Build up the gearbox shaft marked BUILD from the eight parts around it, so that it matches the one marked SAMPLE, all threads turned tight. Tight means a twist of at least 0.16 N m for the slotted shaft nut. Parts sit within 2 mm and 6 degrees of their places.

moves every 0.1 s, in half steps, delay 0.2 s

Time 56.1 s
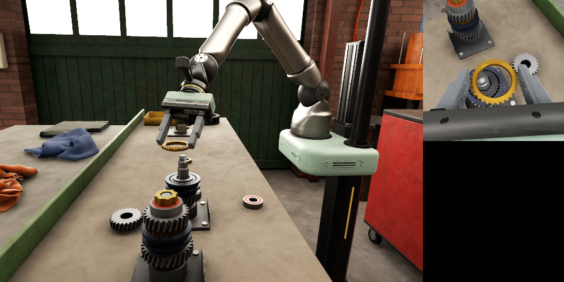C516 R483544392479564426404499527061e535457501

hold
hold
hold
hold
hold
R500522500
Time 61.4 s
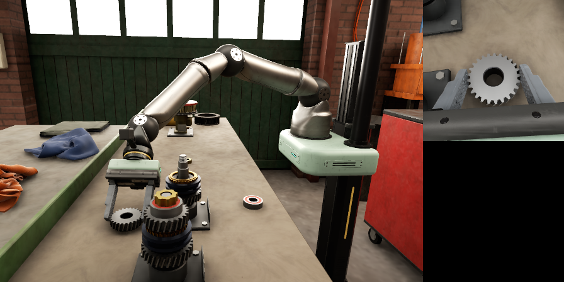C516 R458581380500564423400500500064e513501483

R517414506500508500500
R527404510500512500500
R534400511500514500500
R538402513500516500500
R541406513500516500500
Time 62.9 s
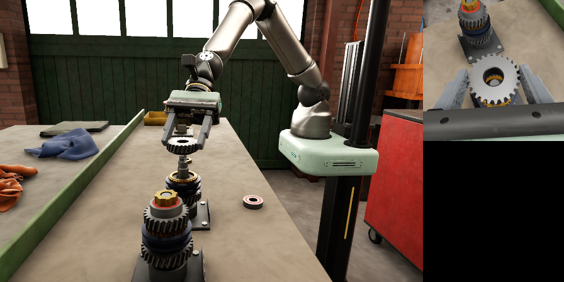C516 R486543389480564426403500525064e537457497

R500528500
R500534500
R499532501
R499530501
R501528501
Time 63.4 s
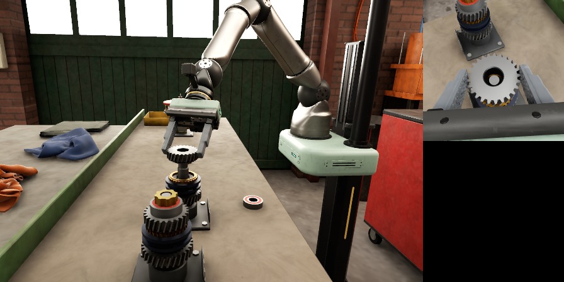C516 R486549389481564426403500525064e533461498

R501524501
R500520500
R500512500
R500504500500502500517
hold
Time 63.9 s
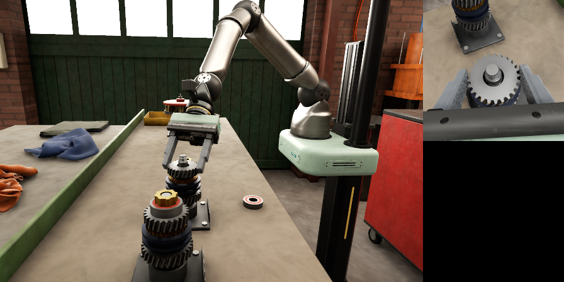C516 R486557389480564426403500525064e526467500

hold
hold
hold
hold
R509498523
R520496548500498500500
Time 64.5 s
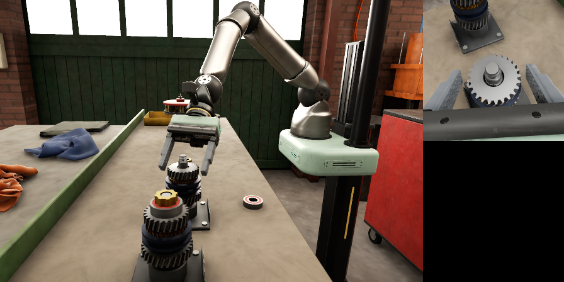C516 R486557389480564426403500526081e526467500

R534498565500496500500
R551504568501492499500
R569512555503488497500
R583522535504484499485
R591530511504482499500
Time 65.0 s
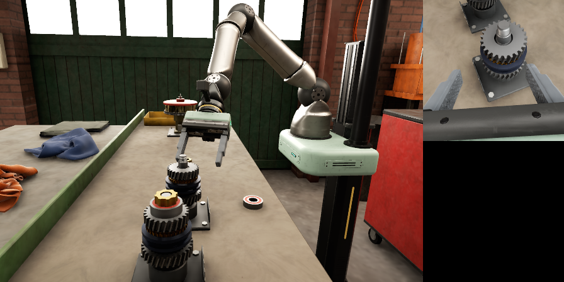C516 R495557403483565426402500522081e524466515

R592534496504480499500
R588540491506480500500
R579544491506484497500
R558538493504488499500
R535530496503492500500e486518483
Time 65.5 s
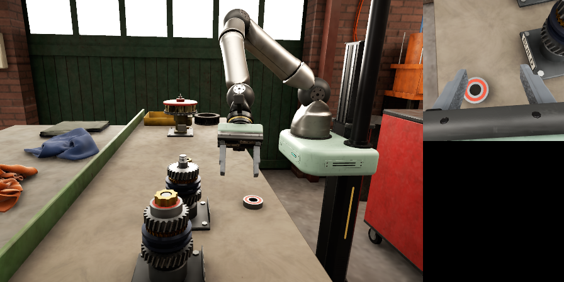C516 R519567405496568427400500505066e521470519

R518518499e493508490
R506506500500498500500
hold
hold
hold
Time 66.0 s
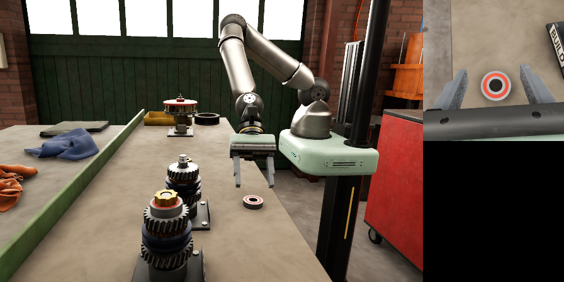C516 R526572404500569428400500499066e518474516

hold
R497500500
R497498500
hold
R500500500
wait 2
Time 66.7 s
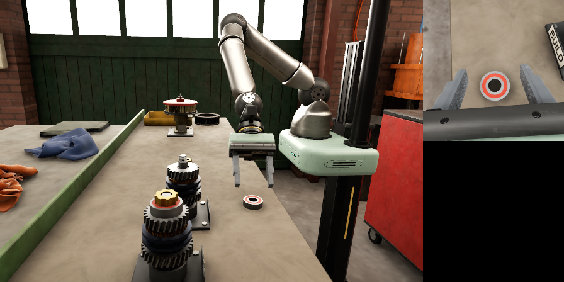C516 R526572404500569428400500500066e518473516

R500522500
R500546500
R500550500
R503540500
R503524500
hold
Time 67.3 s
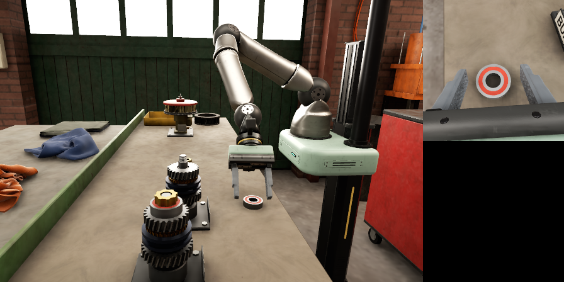C516 R526581404500569428400500499066e512484515

hold
R500500500500500500460
R500500500500500500460
R500500500500500500460
R500500500500500500490
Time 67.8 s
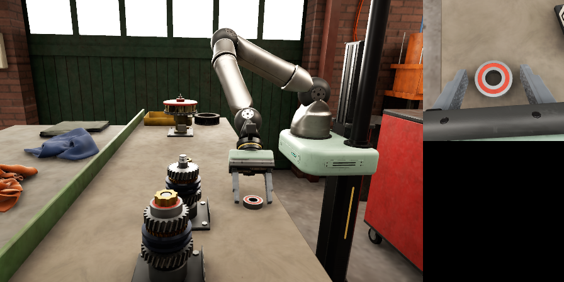C516 R526583404500569428400500500046e511486516

R500500500500500500490
R500500500500500500490
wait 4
R492470497500502500500
R482440493500504500500
R467420487500508500500
R450410482500512500500
R441408477500514500500
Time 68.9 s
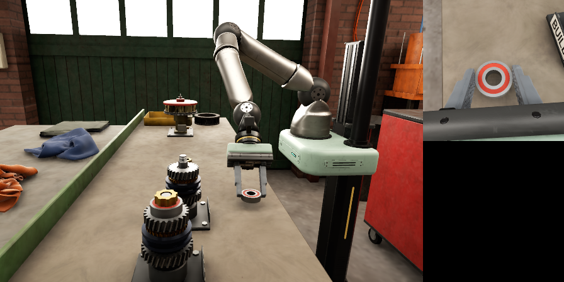C516 R524576403499569428400500501046e515478515

R435412475500516500500
R426418472500516500500
R422426470500516500500
R412444466499516501500
R408466465500514503500
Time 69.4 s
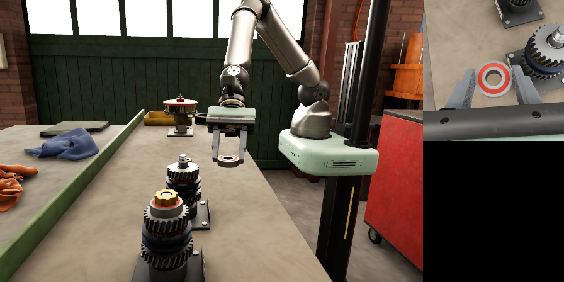C516 R507552397490569429401501514046e537455505

R421490472501510501500
R445504479500506500500
R470508490499504501500
hold
hold
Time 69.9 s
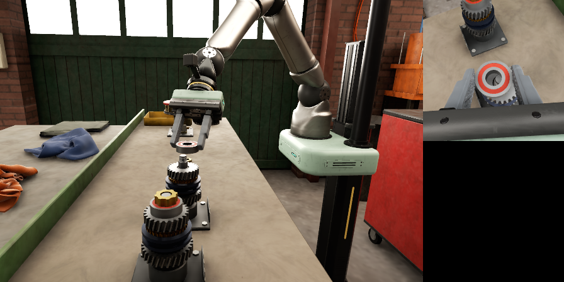C516 R487545389483570430403500525046e542455491

hold
R500518500
R501534501
R500538500
R501530501
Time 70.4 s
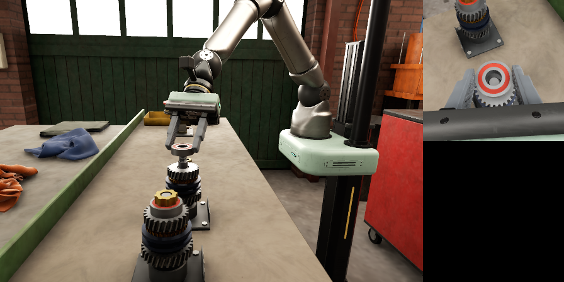C516 R485546389482569430403500525046e541456491

R499520501
R500508500501500499517
hold
R500500500500500500500
hold
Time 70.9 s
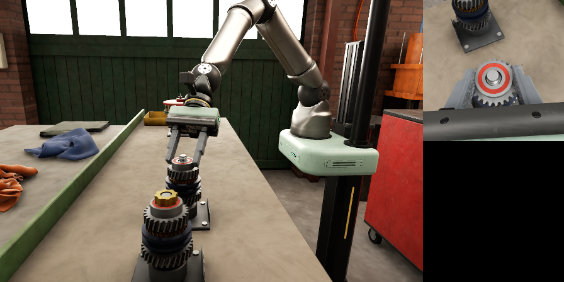C516 R485553389482569430403500525060e536460491

hold
hold
hold
R499482513507486513500
R499466527514470528500
